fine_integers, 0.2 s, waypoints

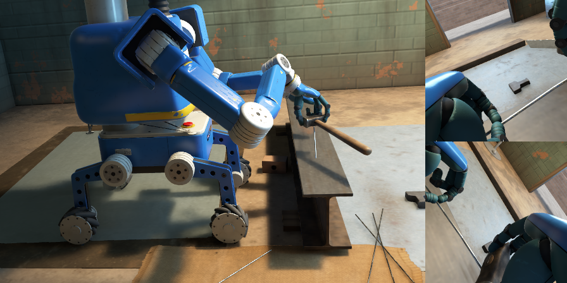R 522 36 315, 10 -7 -99, 92 39 7, 56, tips 14 13 124, 24 78 125, -2 90 126. L 534 176 253, 9 -41 -91, -100 -1 -10, 0, tips 17 -38 106, 19 -51 108, 7 -45 63. Base. Camera 379 -1467 784, -12 94 -33, 99 10 -8
52151,3575,31472,16660,25152,10,5631,1385,1252,12429,2416,7793,12524,-173,8974,12593,53437,17617,25323,20142,-20331,5385,0,1737,-3795,10598,1913,-5105,10821,665,-4536,6287,0,0,0

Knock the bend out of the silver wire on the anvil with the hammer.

52191,3433,31111,16617,25105,-19,4133,1798,4877,11566,2002,5853,12134,383,7310,12332,53428,17626,25358,20145,-20334,5388,0,1803,-4231,10362,2058,-4577,10471,664,-4499,6282,-19,8,-2
